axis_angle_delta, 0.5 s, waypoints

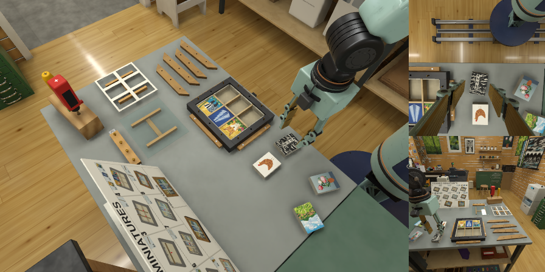R 492 -356 906, 2 -2 -100, 12 99 -2, 68. Base. Camera 976 -209 1583, -32 -39 -86, -78 62 1

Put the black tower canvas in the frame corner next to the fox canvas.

position: -0.2 0.6 -1.6; rotation: 0.92 0.37 -0.10 1.8
base: 0.0 0.0 0.0
